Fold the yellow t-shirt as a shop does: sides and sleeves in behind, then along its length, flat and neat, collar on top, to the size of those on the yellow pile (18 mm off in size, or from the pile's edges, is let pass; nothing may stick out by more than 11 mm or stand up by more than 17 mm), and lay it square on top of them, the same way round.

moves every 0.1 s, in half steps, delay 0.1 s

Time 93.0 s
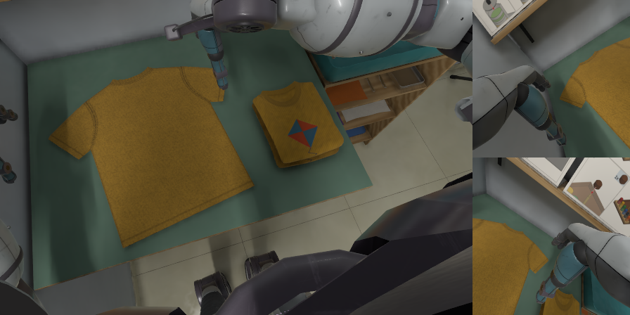C568 R487615358500600500468500595119t521486652i530630654m506630655e607587348 L380632312500600500532500405119t521513652i530370654m506370654e423648208

hold
B495498502
B484494508
B469489515
B457485521
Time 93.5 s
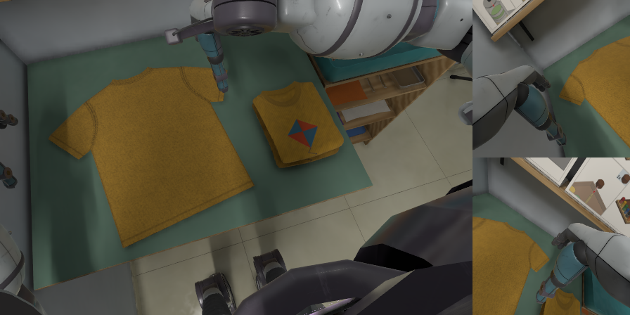C568 R487615355500600499467501594119t521486652i530630654m506630655e608587347 L381633308500600499534499406119t521513652i530370654m506370654e425648205

B451483523
B452483523
B459486520
B472490514
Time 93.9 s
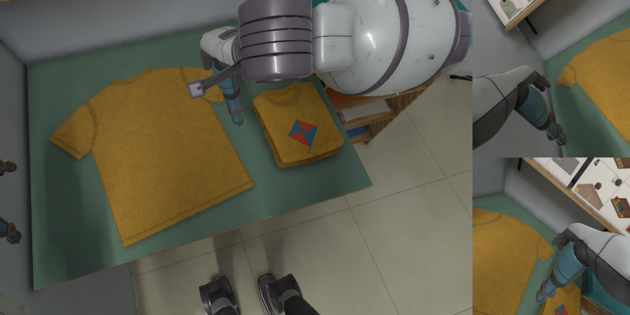C568 R495614332500600501460499591119t521486652i530630654m506630655e615587335 L393631277499600500541500409119t521514652i530370654m506370654e444648178

B488496506
hold
hold
hold
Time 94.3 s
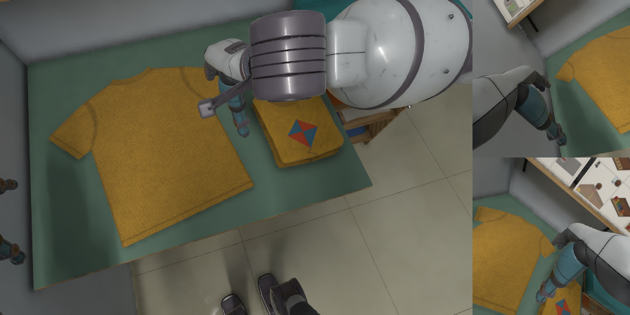C568 R495615331500600500459500591119t521486652i530630654m506630655e616587333 L393632275500600500542500409119t521514652i530370654m506370654e447648175

hold
hold
hold
hold
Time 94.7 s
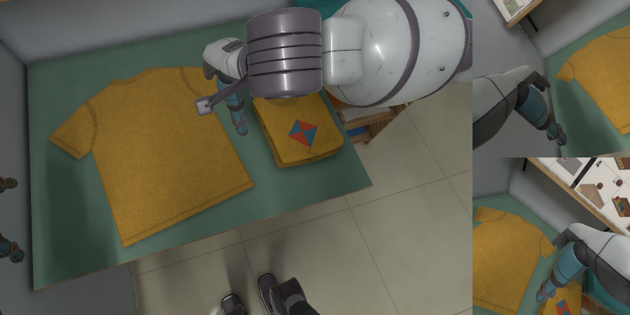C568 R495614330500600500459500591119t521486652i530630654m506630655e615587333 L394631274500600500542500409119t521514652i530370654m506370654e446648175

hold
hold
R489502501500496500500t500501500i500499500m500499500 L508500498500504500500t500499500i500501500m500501500
R477502503503492501500t500504501i500496501m500495500 L517502498500508500500t500496501i500504501m500505500
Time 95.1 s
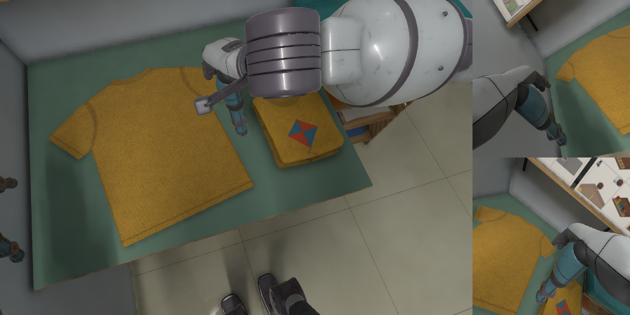C568 R494615331500600500458500591119t521487652i530629654m506630654e615587334 L394632274500600499541500409119t521513652i530371654m506370654e447648175

R467504506503490501500t500508501i500493501m500492500 L521506500500512500500t500492501i500507501m500508500
R461506507503490501500t500510501i500491501m500490500 L522506499500512500500t500490501i500509501m500510500
R456508507503488501500t500511500i500490500m500489500 L524506498500514500500t500489500i500510500m500511500
R456508507503486501500t500510500i500490500m500489500 L527506499502516499500t500490500i500510500m500511500
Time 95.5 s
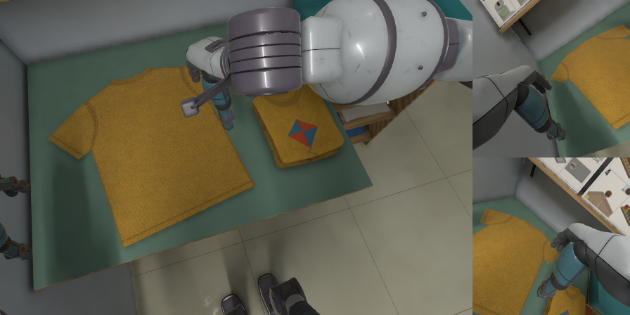C568 R487616332500600502452498587103t522496653i530620655m506621654e611588335 L398633274499600499534500406103t522504653i530380655m506380654e447648173

R452510508503486501500t500510500i500490500m500489500 L530508500502516499500t500490500i500510500m500511500
R448512509504486500500t500510500i500490500m500489500e464500510 L533510498499518498500t500490500i500510500m500511500
R444512510505484502500t500511500i500489500m500489500 L533510498499518498500t500489500i500511500m500511500
R442512510505482502500t500511500i500490500m500489500 L531510499502520499500t500489500i500510500m500511500
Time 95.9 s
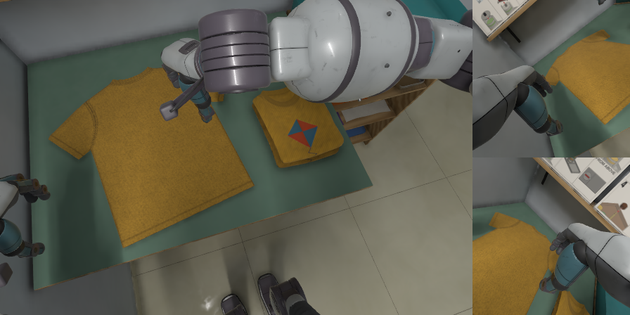C568 R475618335500600505441495580074t522511653i530605655m506605654e601588337 L406635274499600499519500402074t522489653i530395655m506396654e448647168

R440518507503480501500t500511500i500490500m500489500 L533512498502522499500t500490500i500510500m500511500
R440518507504480503500t500510500i500490500m500489500 L533512498500522500500t500490500i500511500m500511500
R438518508505480502500t500508500i500495500m500495500 L531512499500522500500t500492500i500505500m500505500e503498489
R437520509505480502500t500502500i500495500m500496500 L530514500501522497500t500498500i500505500m500504500
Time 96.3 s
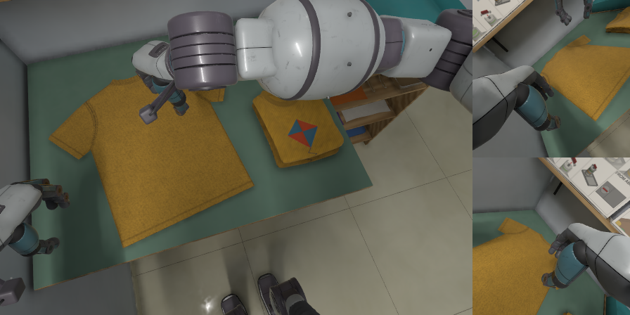C568 R463622337499600508431494572051t521522653i530594655m506593655e595589338 L412637274499600500505500400051t522478653i530407655m506408655e449646164

R434522508504480503500t500502500e460500506 L528516501501524497500t500498500
R434524508504480503500i500497500e460498506 L526516502500524500500i500503500
R432524509505478502500t500507499i500494499m500497499 L524516503500524500500t500493499i500506499m500503499
R431526507505478502500t500501500i500500499m499500500 L524518503501524497500t500498500i500500499m499500500
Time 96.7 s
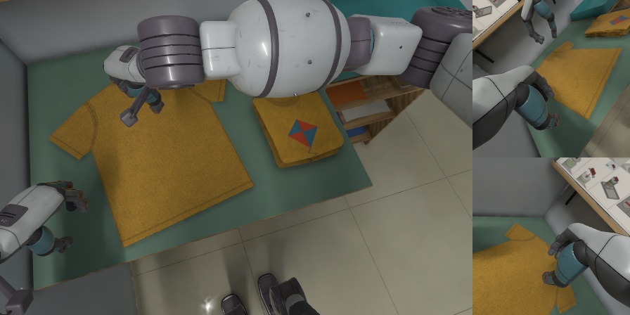C568 R448626339497599511421491560045t522525653i530590655m506590654e585589339 L418640274499600500487500401045t522476653i530410655m506410654e448646162

R433526506505478502500i500501500m500501500 L524520503501526497500i500499500m500499500
R435528505505478502500 L524520503500526500500
R435530505505476502500t500499500 L523520501500526500500
R435530505504476503500e457496500 L522522502499524498500
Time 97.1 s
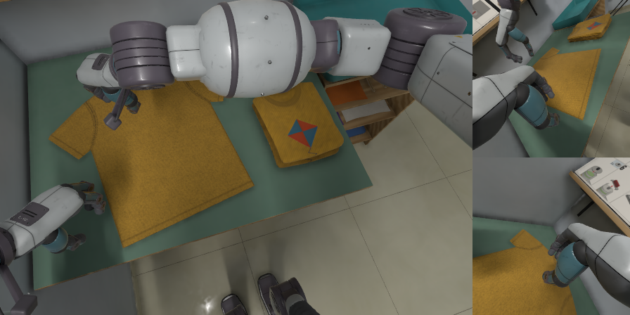C568 R434633341495599514411489545044t521526653i530590655m506590654e574590339 L423645275499600500468500405043t522474653i530410655m506410654e445644160

R435528505501478502500e454492502 L520522503500524500500e491498500
R435530505500478500500e450492500 L522522502502526499500
R437534504499476498500e446492497 L522522502501526497500
R443530503499478498500e449490498 L517520502500522500500
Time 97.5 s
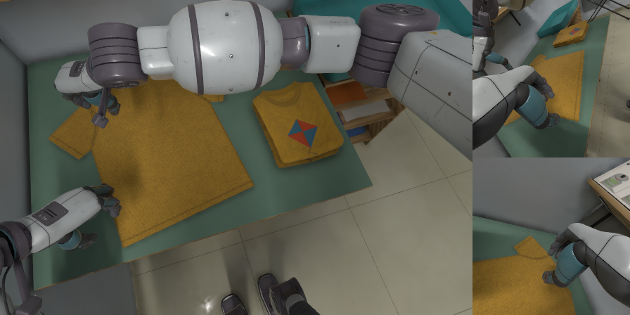C568 R417640342494599514404490527044t521526653i530590655m506591654e560588339 L429650275500600500448500415043t522474653i530410655m506410654e442643159

R464518501500486500500 L510514502500514500500
R488508499
R503500501498500501500
hold
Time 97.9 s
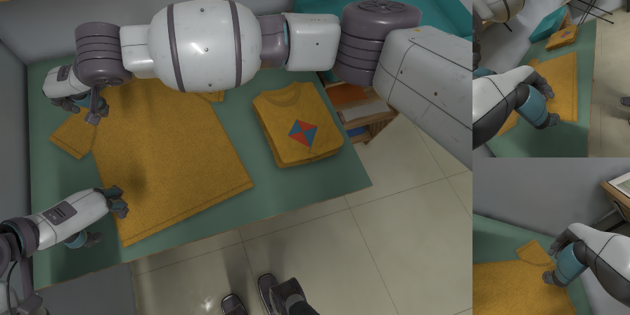C568 R413642342493599513403491521044t521526653i530590655m506591654e556587339 L430652275500600500443500418043t522474653i530410655m506410654e441643159

hold
hold
R498500501
R498500501
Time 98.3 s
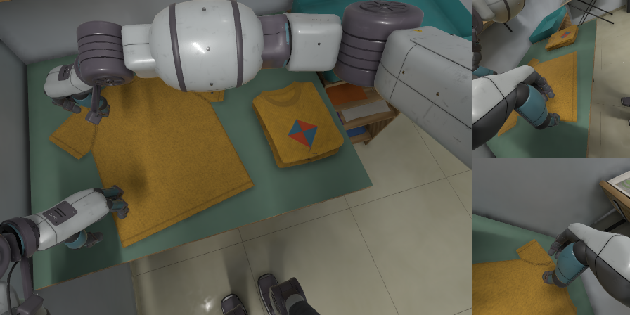C568 R413643342493599513403491521044t521526653i530590655m506591654e556587339 L430652275500600500443500418043t522474653i530410655m506410654e441643159

hold
hold
R488504499500496500500t500502500i500498500m500499500 L500504500500502500500t500498500i500502500m500501500
R476508497500494500500t500505500i500495500m500495500 L502510499500504500500t500495500i500505500m500505500
R468512495499492498500i500495500 L502514499500506500500i500505500
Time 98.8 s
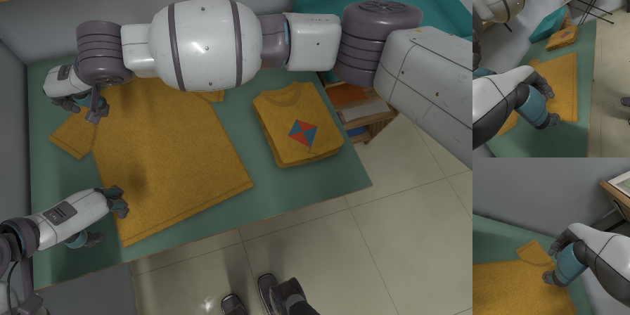C568 R412643342493599513402490520044t521526653i530590655m506590654e555587339 L430652275500600500442500418043t522473653i530411655m506410654e441643159

R463512495499490498500t500504500i500495500m500495500 L503516501500508500500t500496500i500505500m500505500
R460516497499488498500t500499500i500499500m499500500 L504518500500508500500i500502500m500501500
R457520496499486498500t500505499i500496499m500498500 L504520498500510500500t500492498i500506498m500502499
R457522496499486498500t500501500i500499500m500499500 L504520498500510500500t500499500i500501500m500502500
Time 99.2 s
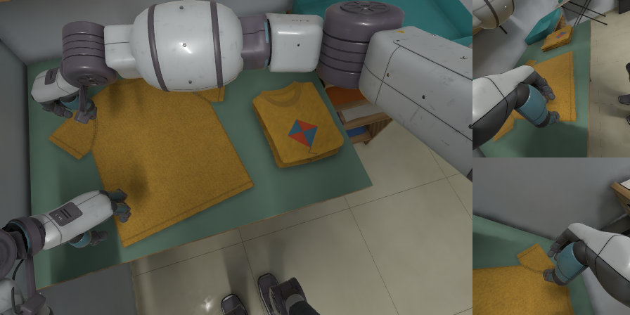C568 R403647341494599511401492511034t521530653i530584655m505586654e544586337 L431656275500600500437500422032t522468653i530417655m506415654e439642158

R455526497499486498500i500499500m500499500 L504520498500510500500t500497500i500503500
R457530496498486496500t500505499i500496499m500498499 L504524500500512500500t500503501i500497501m500500501
R457532496499484498500t500500501i500501500m500499500e447492481 L504524500499512498500i500498500
R458534498499484498500t500502500i500499500 L504522498500512500500
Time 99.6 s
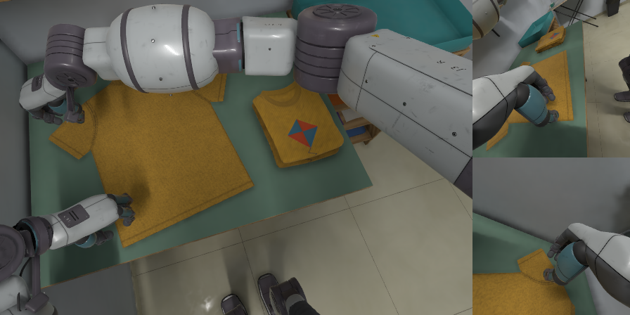C568 R394652341495599510400495502030t522533653i530582654m506584654e536586334 L432660275499600500431500427027t522465653i530419654m506417654e438641157

R461534498501484497500t500498501i500503501 L505524497500512500500e500500500
R466538496499484498500 L505526497502512499500
R468534499499486498500t500499500 L504522500502512499500
R471534502499488498500 L504520500500510500500
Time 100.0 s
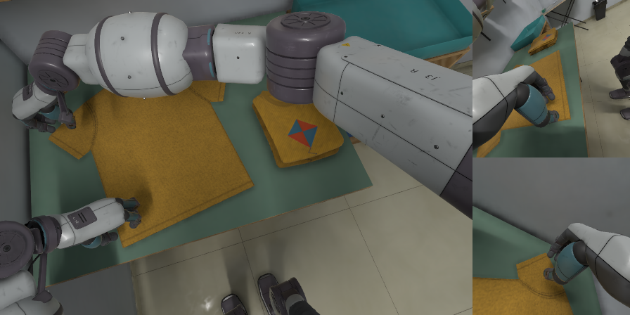C568 R385661340496600508401497488030t522533653i530583655m506583654e521586327 L433666274500600500424500435030t522467653i530417654m506416655e437641157

R474536498498488496500 L504520500500510500500
R479536500498488496500 L504518498500510500500
R480530501499490498500 L502514499500508500500
R485528501497492499500 L502512499500506500500
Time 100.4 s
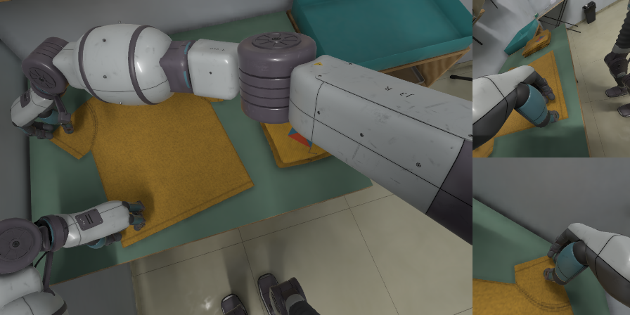C568 R380667340497600506402499479030t521533653i530583655m506583654e513588321 L434670274500600500420500440030t522467653i530417654m506416655e436641157

R489524501497494499500 L503510501500506500500
L503506501
R498502501
hold
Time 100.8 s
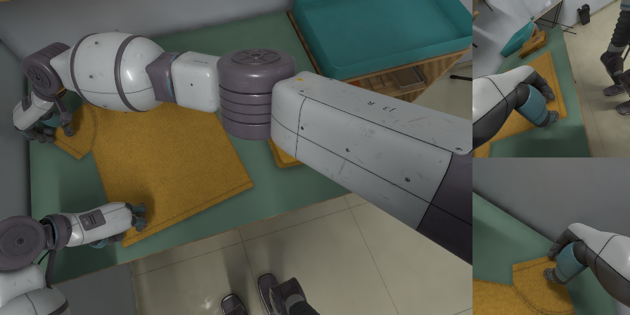C568 R378672340498600504403499475030t521533653i530583655m506583654e507589315 L434672274500600500417500443030t522467653i530417654m506416655e435640158

hold
hold
hold
R500500500
R502500499
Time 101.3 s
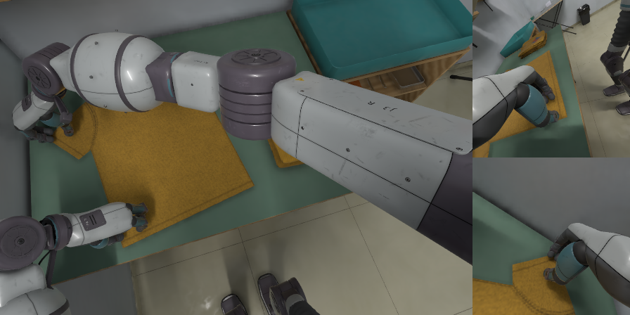C568 R378672340498600504403499475030t521533653i530583655m506583654e507589315 L434672274500600500418500443030t522467653i530417654m506416655e435640158

hold
hold
hold
R500504500 L500504500
R500506500 L500506500
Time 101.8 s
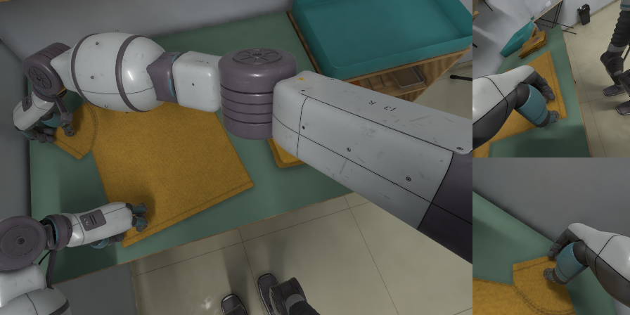C568 R378672340498600505403499475030t521533653i530583655m506583654e507589315 L434672274500600500418500443030t522467653i530417654m506416655e435640158

R500508500 L500508500
R500510500 L500510500
R500512500 L500512500
R500512500 L500510500
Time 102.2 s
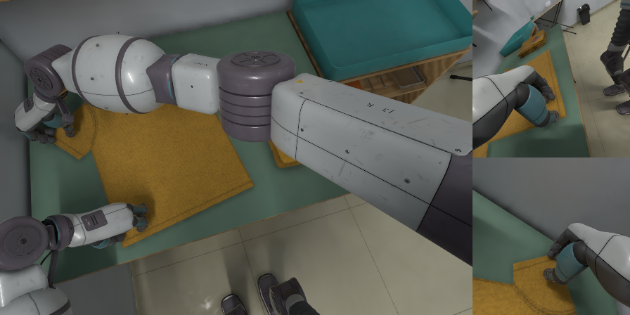C568 R378674340498600504403499475030t521532653i530583655m506583654e506590314 L434674274500600500418500443030t522467653i530417654m506416655e436640157

R500514500 L500510500e510504502
R500516500 L499512498
Rt500501500
hold
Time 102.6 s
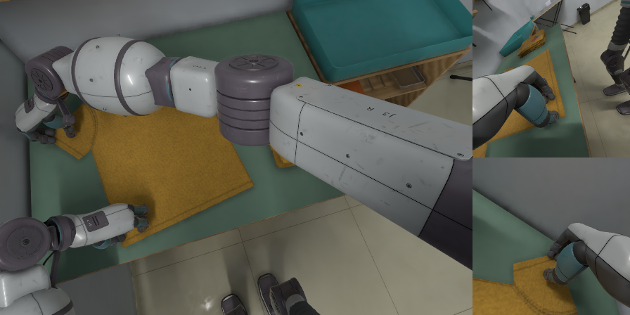C568 R378674340497600504403498475031t521532653i530583655m506583654e505589313 L434675274499600501418500443030t521467653i529417654m506417655e437641158

R501516502i501501500 L498512501i501500501
hold
Rt500503500i501499500m500499500 L498510501t500498500m500502500
R503510501t500505500i500496500m500495500 L501508502t500495500i500503500m500505500
R505506502 L502506504i500506500
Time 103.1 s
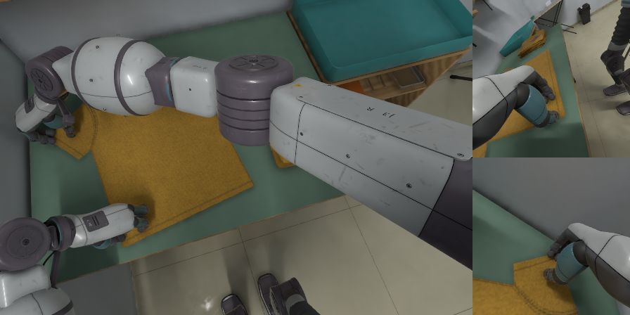C568 R378674340498600504403499476030t521532653i530583654m506583654e505589313 L434675274500600501418500443029t521467653i530418655m506417655e437641158

R506506503t501505500i499500500m500495500 L504506503t500499500m500505500
R509506504t501506500m500495500 L505506504i500506500m500505500
R509506504t501505500i500501500m500495500 L505506504i500501500m500505500
R506506503t501505500m500495500 Lm500505500
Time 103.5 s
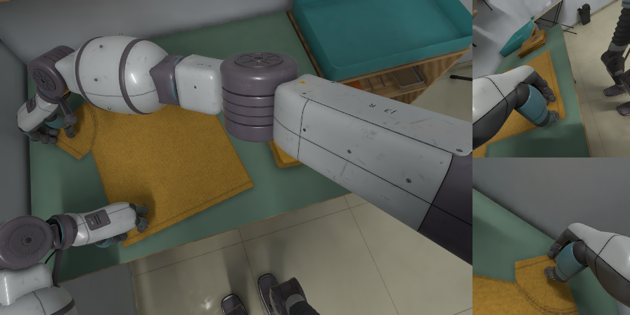C568 R379674340497600504403499475021t521538653i529584655m506576654e508590315 L435675275500600500418500443024t521467654i529423655m506424655e437641158

R505506502t500505500m500495500 L502506504m500505500
R507506501t500505500m500495500 L505506504m500506500
R508506502t500505500m500495500 L506506506m500506499
R506506503t500505500m500495500 L505506504m500506499
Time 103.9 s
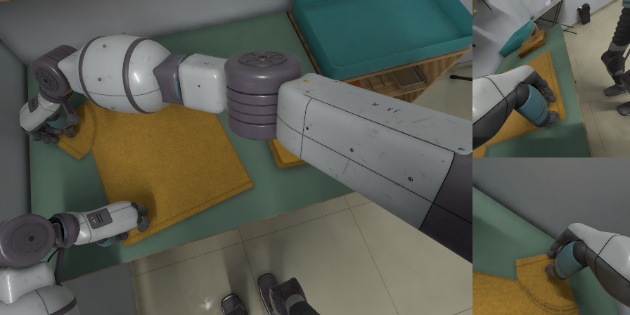C568 R380674341497600505403499475013t521543654i530585655m506570655e509590316 L436675276500600500418500443022t521469654i529424655m506429655e437641159

Rt500505500m500495500 L504506503m500506499
R503506501t500505500m500495500 Lm500505500
Rt500506500m500495500 Lm500505500
Rt500506500m500496500 Lm500505500
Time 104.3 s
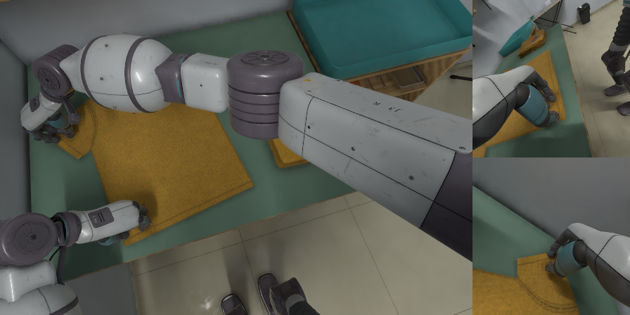C568 R381674341497600505403499475004t521549654i530585655m506563655e510591316 L437675276499600500418500443018t521469654i529424654m506436655e437641159

Rt500506499m500499499 Lt501486497i500506498m500502498
Rt501511496i500492498m500497498 Lt502476494i500512496m500504496
Rt502520492i500485497m501494497 Lt503471491i500516494m501506495
Rt503525489i500482495m501491496 Lt502480493i500512496m501506497
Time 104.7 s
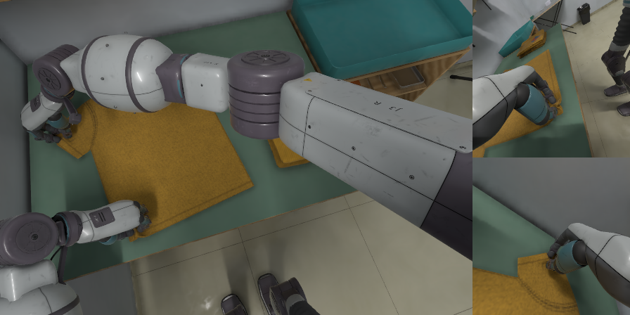C568 R381674341497600505403499475000t522556652i530581654m505562654e510591317 L437675276500600500418500443000t522453651i529432652m506439652e437641159

hold
R502504499 Lm500506498
Lt501484494i500511496m500507498
Lt501483494
Li499511496m500507497
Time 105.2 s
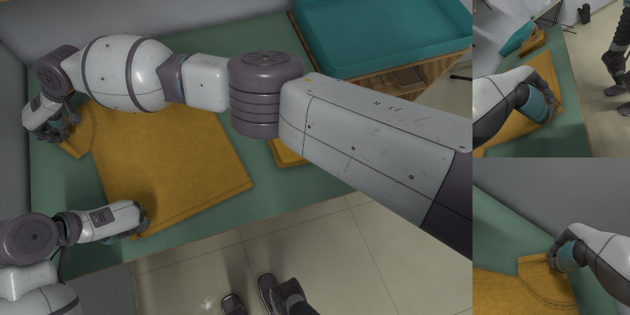C568 R381674341497600505403499475000t523561651i530578654m506558653e510591316 L437675276500600500418500443000t523452651i530433652m506441653e438642159

Lt501482494i499511496
Li499512496
Lt501481493m501506497
Li500513495
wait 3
Li499513495
hold
hold
Lt501480493
hold
Lt501480492
Lt501480492i500514494
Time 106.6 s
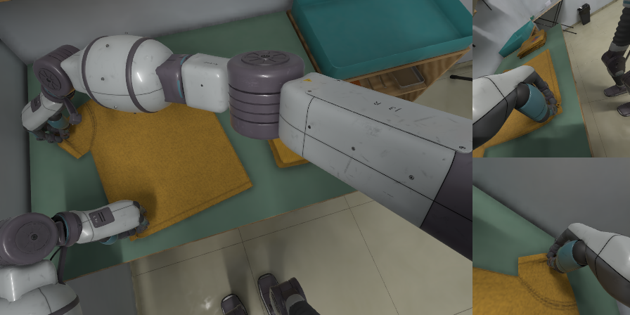C568 R381675341497600504403499475000t523561651i530578654m506558653e510591316 L437675276500600500418500443000t523452652i530433653m506443652e438641159

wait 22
R502496499505498502500e509494513 L500500500
R504490500508498502500 L500498500
R504482500509500504500 L502496499
R504478500509500504500 L503494501
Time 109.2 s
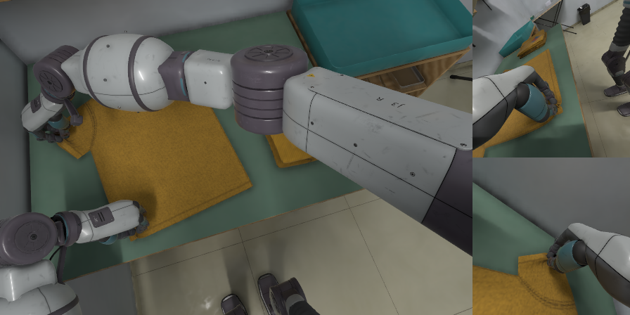C568 R381674341496600508403499475000t523561651i530578654m506558653e513590319 L437675276500600500418500443000t523452652i530433653m506443652e437642159

R505478502507498505500 L503492501
R508478502506498503500 L503490501500502500500
R511478503508500502500 L503492501
R510476502507500505500 L503492501
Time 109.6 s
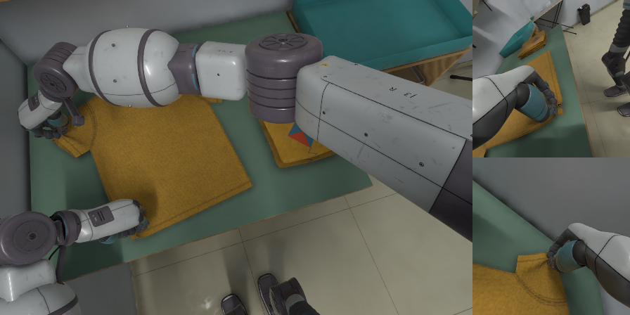C568 R383669342493599514404497474000t523562651i530578654m506558653e518589323 L437673276500600500417500444000t523452652i530433653m506445652e437641159

R513478502507498505500 L504492500
R514476504506498503500 L505490502
R514472506508500502500e527482524 L504490503500502500500
R517474507508498502500 L504490503
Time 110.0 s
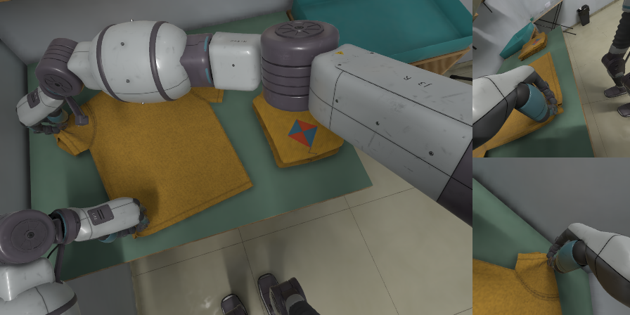C568 R386662343490597521404496473000t523562650i530578654m506558653e526586329 L438670277500600501417500444000t523452652i530433653m506445652e436641160

R520476508506498503500 L505490502
R520476508506498503500 L508490502
R522472511506500503500 L508488502498502501500
R524476510506500503500t501514493 L506490503
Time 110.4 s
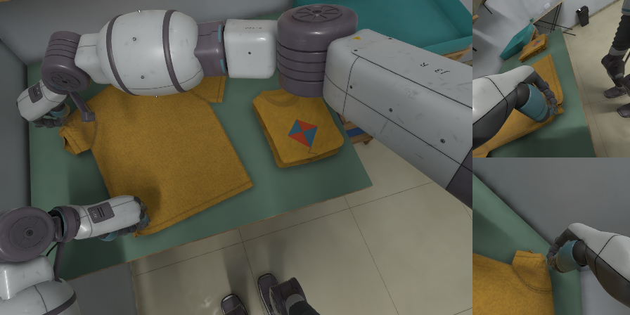C568 R389657345487596526404495472000t523564650i530576653m506557652e531584333 L439668277500600500417500445000t523452652i530433653m506445651e436641161

R514488506504500503500 L504494503
Le506504503
Rt501513493m500499498
hold
